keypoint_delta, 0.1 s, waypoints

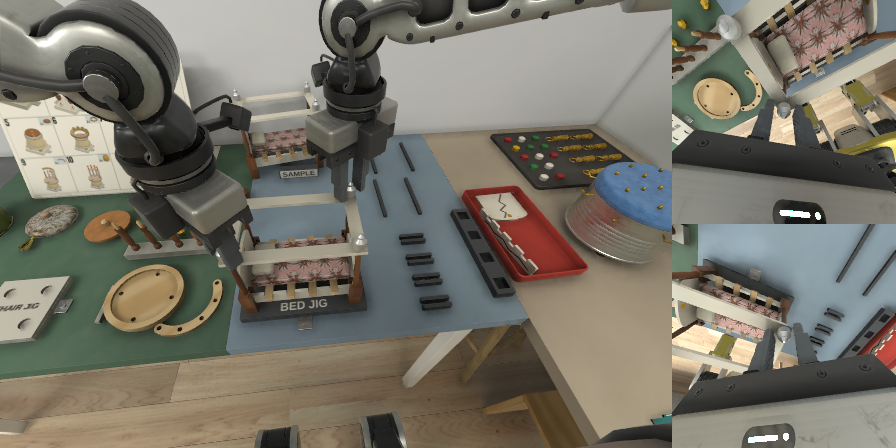R 21 268 309, 0 100 0, 75 0 66, 27. L -139 269 192, 0 100 0, 80 0 -61, 27. Base. Head -6 49. Camera 444, 0 75 66, 100 0 0

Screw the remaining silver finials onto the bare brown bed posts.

R500500499538499485462499516 L499500499510500541493500461 B500500500 E498499
